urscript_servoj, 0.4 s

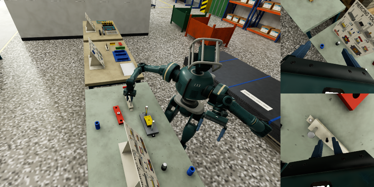R joints 8 75 -12 114 -105 93 -3, 360 -414 57, 0 -1 -100, 49 -87 1, 31. L joints 92 68 -55 127 -107 102 61, 442 303 343, 66 12 -75, 18 -98 0, 104. Torso joints 419. Base. Camera 1081 326 1024, -58 -49 -65, -69 73 6
servoj([0.1472, 1.3128, -0.2077, 1.9899, -1.8343, 1.6236, -0.0601]) # right
rq_move(184) # right
servoj([1.6074, 1.1785, -0.9624, 2.2147, -1.8595, 1.7820, 1.0722]) # left
rq_move(15) # left
set_torso([0.419])
set_base([0.000, 0.000, 0.0000])

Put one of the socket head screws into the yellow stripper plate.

servoj([0.1420, 1.3124, -0.2087, 1.9916, -1.8375, 1.6185, -0.0585]) # right
rq_move(255) # right
